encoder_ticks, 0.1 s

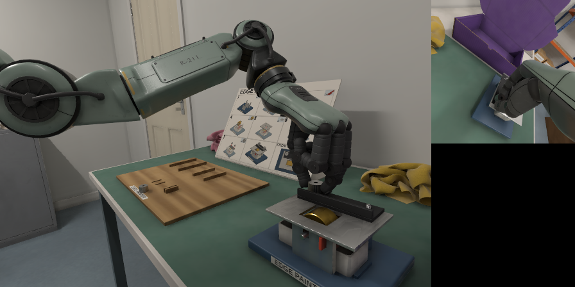R joints 25 50 58 -36 -96 65, 684 -407 100, -2 1 -100, -15 -99 0, 7, tips 20 38 149, 22 75 150, 8 54 84, -14 50 74. Torso joints 576. Camera 310 -566 251, 68 70 -20, 71 -70 -7
2333,2617,2712,1643,953,2792,7,20,38,149,22,75,150,8,54,84,-14,50,74,576

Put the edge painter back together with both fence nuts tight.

2332,2618,2711,1643,953,2792,12,22,35,149,21,79,150,8,53,84,-14,50,74,576
